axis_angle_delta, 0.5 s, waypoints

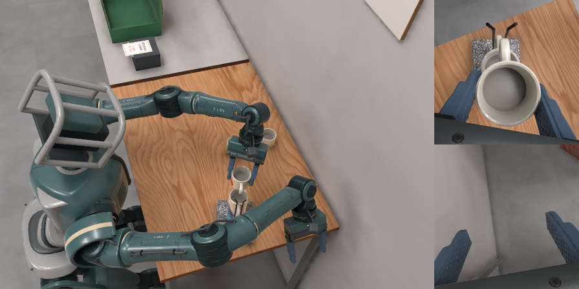R 594 -385 151, 1 -56 -83, -100 -3 1, 86. L 476 -134 225, -27 -37 -89, -81 59 0, 57. Base. Camera 125 -753 1317, 24 55 -80, 94 -32 6

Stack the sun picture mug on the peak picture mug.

right position: 0.0 0.0 0.0
left position: -1.0 -2.7 -3.0; rotation: 0.98 0.14 0.10 0.4; gripper: 4.7
